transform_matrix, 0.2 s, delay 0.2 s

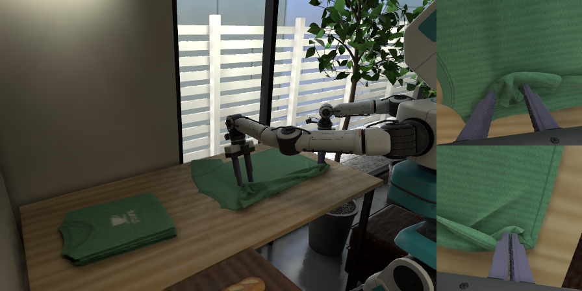R 565 11 45, -2 -2 -100, 25 -97 1, 4. L 515 470 53, -28 -7 -96, 25 -97 0, 50. Base. Camera -490 1043 658, 85 -38 -36, -40 -91 0
right matrix: 0.968 0.250 -0.024 0.565 0.250 -0.968 -0.017 0.011 -0.028 0.010 -1.000 0.045; gripper: 0.004
left matrix: 0.927 0.247 -0.281 0.515 0.236 -0.969 -0.075 0.470 -0.291 0.003 -0.957 0.053; gripper: 0.050
base: 0.000 0.000 0.000

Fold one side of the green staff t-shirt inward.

right matrix: 0.968 0.250 -0.028 0.568 0.250 -0.968 -0.008 0.001 -0.029 0.001 -1.000 0.045; gripper: 0.001
left matrix: 0.950 0.247 -0.192 0.514 0.241 -0.969 -0.052 0.470 -0.199 0.003 -0.980 0.082
